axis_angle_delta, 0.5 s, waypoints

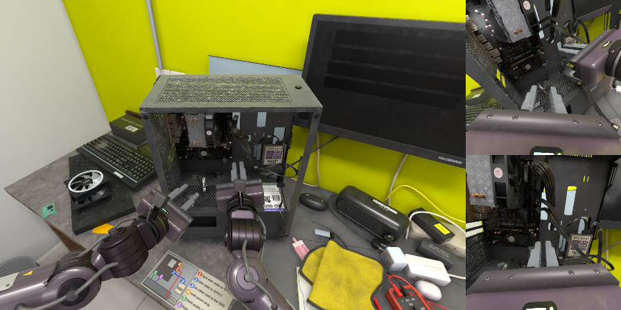R 613 -13 270, 100 3 4, 3 -99 16, 9. L 539 113 246, 89 -38 -25, -46 -79 -41, 26. Base. Head 0 38. Camera 141 2 680, 79 0 -61, 0 -100 0

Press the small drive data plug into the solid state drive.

right position: -6.8 -5.2 -2.6; rotation: -0.74 0.53 -0.42 20.7; gripper: 2.2
left position: 0.0 0.0 0.0
base: 0.0 0.0 0.0
